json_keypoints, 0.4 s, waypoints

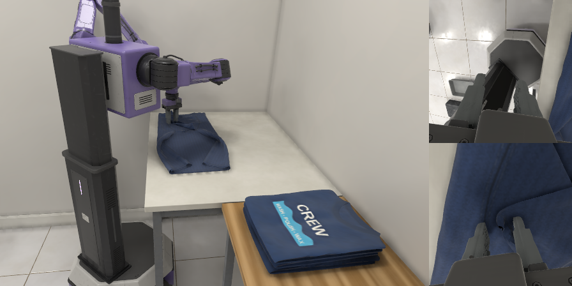R 399 31 30, 0 0 -100, 97 -24 0, 34. L 258 151 187, -17 17 -97, 55 -80 -24, 40. Base. Camera -703 -1012 638, 74 51 -44, 59 -81 6
{"right": {"points": [398.4, 31.3, 150.2, 372.6, 37.6, 30.1, 424.8, 24.7, 30.3]}, "left": {"points": [278.2, 130.5, 303.5, 274.1, 127.3, 179.9, 241.1, 174.9, 194.2]}, "base": [0.0, 0.0, 0.000]}

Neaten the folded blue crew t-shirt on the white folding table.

{"right": {"points": [373.6, 38.8, 165.9, 346.1, 45.5, 45.8, 401.2, 31.9, 45.9]}, "left": {"points": [278.1, 130.5, 303.4, 274.0, 127.3, 179.9, 241.0, 174.9, 194.2]}}
